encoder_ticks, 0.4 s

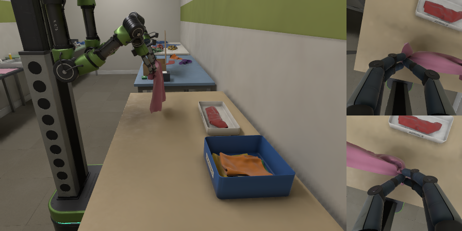R joints -5 -6 132 46 -108 86, 443 -99 285, 41 13 -90, 36 -93 3, 0, tips 0 -7 145, 12 4 147, -12 4 146. L joints -11 -7 138 32 -96 117, 442 107 306, 35 4 -94, 17 -99 2, 0, tips 0 5 145, 12 -5 146, -12 -7 146. Torso joints 732. Base. Camera 497 -1219 524, 4 91 -40, 100 -5 0
1988,1978,3554,2572,824,3029,0,0,-7,145,12,4,147,-12,4,146,1922,1970,3617,2407,961,3378,0,0,5,145,12,-5,146,-12,-7,146,732,0,0,2048

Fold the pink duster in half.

1993,1980,3529,2583,789,2948,0,0,21,128,12,-19,133,-12,-17,134,1917,1960,3614,2396,979,3393,0,0,-22,127,12,14,135,-12,14,135,732,0,0,2048
